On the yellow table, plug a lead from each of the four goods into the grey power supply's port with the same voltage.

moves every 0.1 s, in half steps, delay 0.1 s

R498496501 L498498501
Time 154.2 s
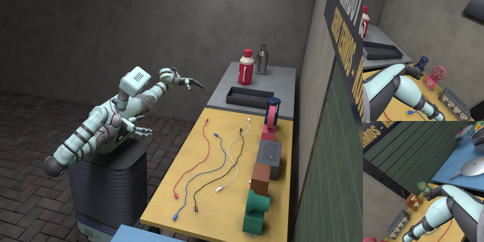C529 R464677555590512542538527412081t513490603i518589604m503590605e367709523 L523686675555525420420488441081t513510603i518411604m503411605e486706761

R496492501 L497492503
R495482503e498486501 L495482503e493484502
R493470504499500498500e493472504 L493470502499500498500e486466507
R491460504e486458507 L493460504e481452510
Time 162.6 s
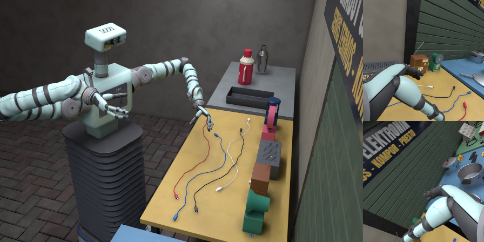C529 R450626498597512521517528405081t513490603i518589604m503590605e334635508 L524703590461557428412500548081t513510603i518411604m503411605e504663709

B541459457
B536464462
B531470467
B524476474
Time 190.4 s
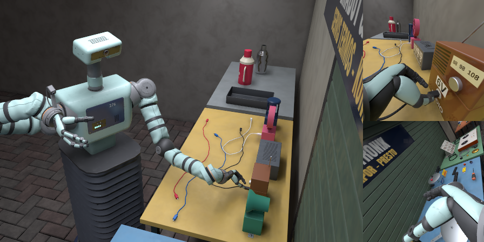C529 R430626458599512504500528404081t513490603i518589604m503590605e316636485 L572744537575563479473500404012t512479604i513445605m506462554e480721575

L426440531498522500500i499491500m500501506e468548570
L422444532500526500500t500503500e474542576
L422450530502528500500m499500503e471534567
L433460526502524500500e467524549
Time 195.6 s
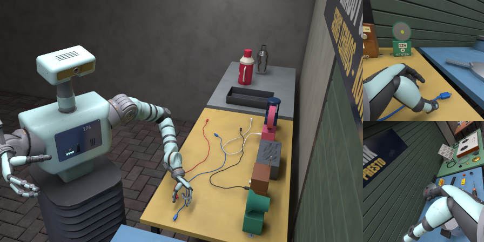C529 R414626406599512504500528404081t513490603i518589604m503590605e301636433 L501749510470562428407500538031t513491604i512431605m505464562e476701620

hold
hold
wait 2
L497500495t500494500i500505500
L493502486
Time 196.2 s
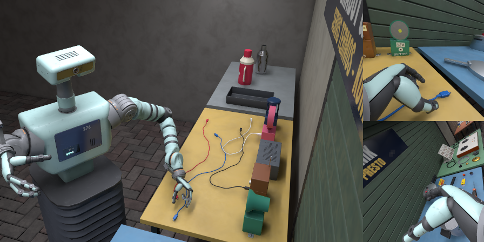C529 R414626406599512504500528404081t513490603i518589604m503590605e301636434 L501749510469562428408500540031t513491604i512431605m505464562e478700619

L489506477500502500500i500505500
L485512471t500496500i500505500
L483514469498502500500t500496500i500505500
L485514471t500496500i500505500
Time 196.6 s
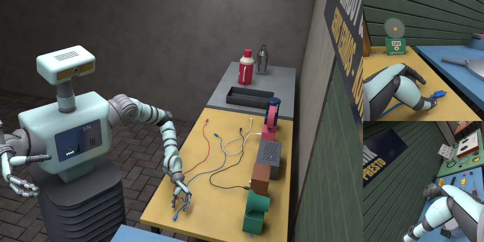C529 R414626406599512504500528404081t513490603i518589604m503590605e301636434 L499751505468562429409500540023t513485604i513436605m505464562e478705615

L489514479t500496500i500505500
L491512485t500496500i500505500
L494508492t500496500i500506500
L497504495t500496500i500506500
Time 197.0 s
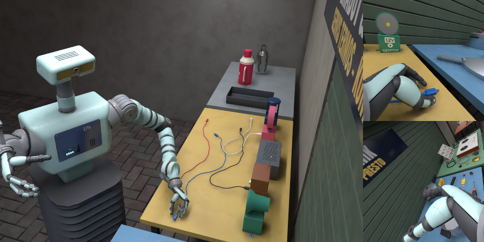C529 R414626406599512504500528404081t513490603i518589604m503590605e301636434 L496755499468562428409500541015t513481604i513442606m505464562e476711611

L498500500t500496500i500506500
Lt500496500i501506500
Lt500496500i501506500
Lt500495500i501506500
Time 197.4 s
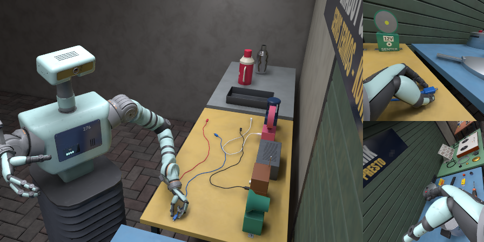C529 R414626406599512504500528404081t513490603i518589604m503590605e301636434 L496756499468562428409500541007t513476605i513449606m505464562e476712610

Lt499497500i500505500
Lt500493498i501508497m500500499
Lt501486495i502515493m501500498
Lt502481492i504519490m501500497
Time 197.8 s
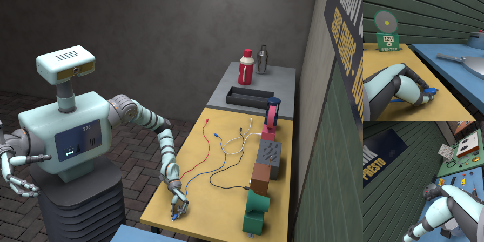C529 R414626406599512504500528404081t513490603i518589604m503590605e301636434 L496756499468562428409500541004t513474605i513453606m505464562e476712610

L500496500t502481493i503518492
L500484502500496500500t502480493m500500497
L501472502500488500500i503518492
L510462502500476500500i501519491m500500497e471520501
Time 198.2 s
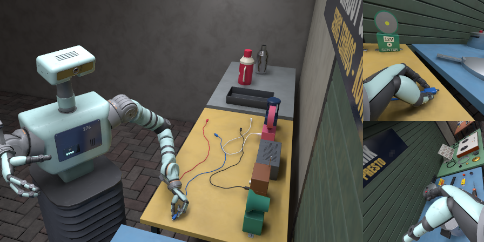C529 R414627406599512504500528404081t513490603i518589604m503590605e301636434 L496755499469562428408500540002t512473604i516454606m506464559e476712610

L520456503502464500500e461534492
L534458503502456500500e450548479
L545466503500452500500t505481493m500500498e446556461
L549470502500448498500e447558447
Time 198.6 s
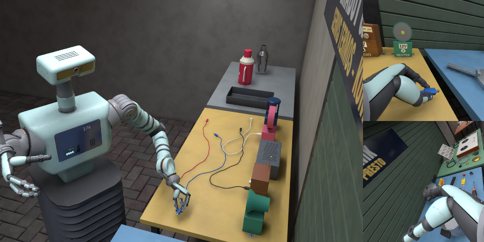C529 R414626406599512504500528404081t513490603i518589604m503590605e301636434 L501747499487563423401499516002t511473604i515453606m506464556e468719609

L553474503500448498500
L555480502500448500500t505481493m500499498
L553486501500448500500
L554488499502450500500e474538407
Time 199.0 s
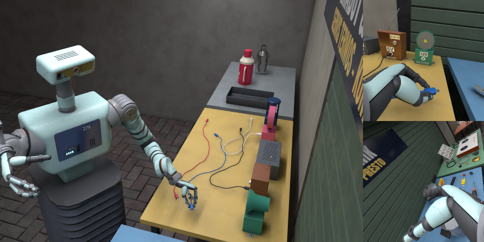C529 R414626406599512504500528404081t513490603i518589604m503590605e301636434 L514741499517563424403499477002t512473604i515453606m506463554e457730595

L556494500502448500500e485528403
L558498500502448499500
L558502498502448499500
L559508494500448500500t506481493
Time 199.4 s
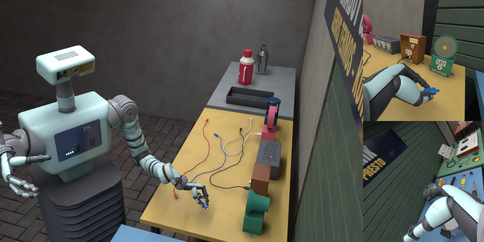C529 R414627406599512504500528404081t513490603i518589604m503590605e301636434 L528740500544564437418499442002t512473604i515453606m506463553e453737574

L558510492500450500500e515494401
L559514488502450500500e525484403
L557518486502452499500e531474403
L550518484502458499500e532470415
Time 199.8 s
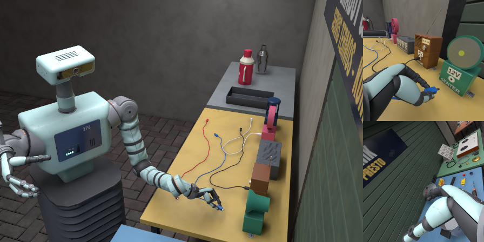C529 R414627406599512504500528404081t513490603i518589604m503590605e301636433 L542743499564564458446499416003t515473604i515453606m506463553e456736553

L539516485500466500500
L527512490500478500500
L516506494500488500500
L506500500500494500500
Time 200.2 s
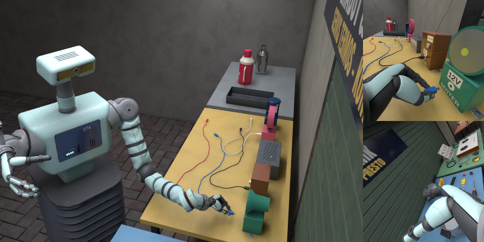C529 R414627406599512504500528404081t513490603i518589604m503590605e301636433 L551747496573564477470500405003t516473604i515453606m506463553e462730538

L501498502
Lt501481493
hold
L502498500
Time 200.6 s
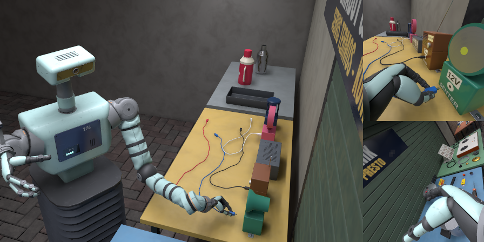C529 R414626406599512504500528404081t513490603i518589604m503590605e301636433 L552748496574564479472500404003t516473604i515453606m506463553e463729536

L509498498500498502500
L517498496
L524500496500498502500
L526500494
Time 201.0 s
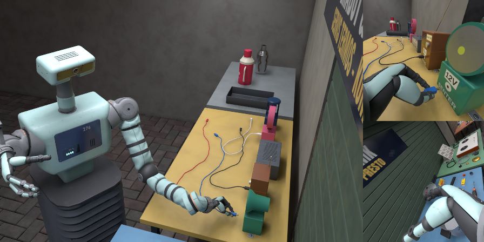C529 R414626406599512504500528404081t513490603i518589604m503590605e301636433 L554748495573565480473500404003t515473604i515453606m506463553e465727534

L521498497498498500500
L515496500
L511496499500500500500
L511498499
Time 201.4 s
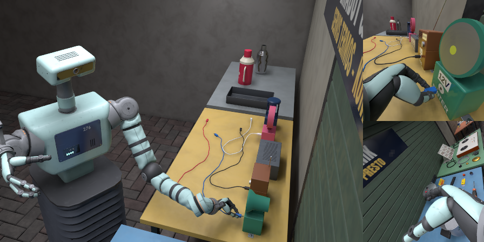C529 R414626406599512504500528404081t513490603i518589604m503590605e301636433 L559748494573565480474500403003t515473604i515453606m506463553e469725532

L508498500
L508498500
L509498498
L507498498
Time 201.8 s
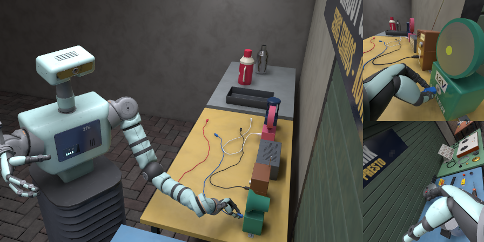C529 R414626406599512504501528404081t513490603i518589604m503590605e301636433 L560748493573565481474500403002t514473604i515453606m506463553e470723531

L507498498
hold
hold
hold
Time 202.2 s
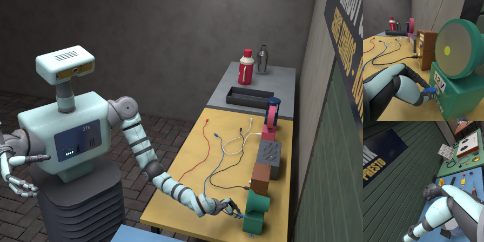C529 R414626406599512504500528404081t513490603i518589604m503590605e301636433 L561748493573565481474500403002t514473604i515453606m506463553e471723531

L508500500t505473488i505528485
L510502501t506467483i506533479
L513502497t506466482
L516500494
